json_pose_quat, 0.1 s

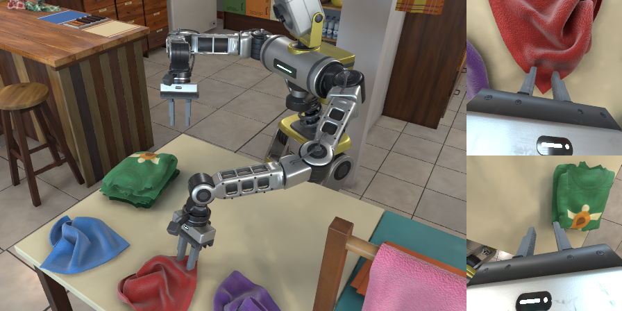R 470 -47 1050, 20 28 -94, 82 -57 0, 36. L 636 307 866, 30 6 -95, 21 -98 0, 30. Base. Camera 901 957 1659, -44 -70 -56, -85 52 1
{"right": {"position": [0.470, -0.047, 1.050], "rotation": [0.080, -0.871, -0.459, -0.155], "gripper": 0.036}, "left": {"position": [0.636, 0.307, 0.866], "rotation": [0.016, -0.982, -0.106, -0.152], "gripper": 0.030}, "base": [0.000, 0.000, 0.000]}

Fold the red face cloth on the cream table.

{"left": {"position": [0.634, 0.307, 0.874], "rotation": [0.013, -0.988, -0.055, -0.145], "gripper": 0.055}}
